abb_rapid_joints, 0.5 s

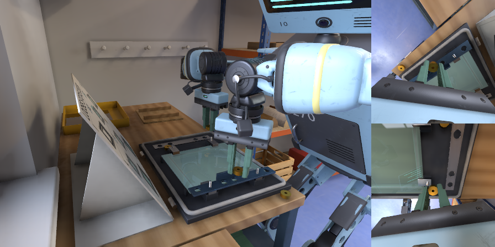R joints 121 43 -77 124 -85 101 -112, 418 -167 88, -1 -1 -100, 23 -97 1, 22. L joints 139 29 -101 102 103 -84 109, 505 106 92, 1 -1 -100, 62 -79 1, 22. Torso joints 310. Base. Camera 812 467 372, -41 -84 -35, -90 43 1
T_ROB_R: MoveAbsJ [120.9,43.2,-77.2,124.0,-84.9,100.8,-112.0], vmax, fine, tool0;
T_ROB_R: g_MoveTo 22.1;
T_ROB_L: MoveAbsJ [139.5,28.8,-100.8,101.6,103.0,-84.0,108.8], vmax, fine, tool0;
T_ROB_L: g_MoveTo 22.1;
Set_torso [309.6];
Set_base [0.0,0.0,0.0];

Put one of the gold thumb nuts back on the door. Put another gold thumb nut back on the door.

T_ROB_R: MoveAbsJ [121.2,38.6,-74.8,121.9,-83.9,103.0,-159.4], vmax, fine, tool0;
T_ROB_R: g_MoveTo 0.0;
T_ROB_L: MoveAbsJ [141.7,21.0,-104.2,86.7,107.0,-83.2,158.7], vmax, fine, tool0;
T_ROB_L: g_MoveTo 0.4;
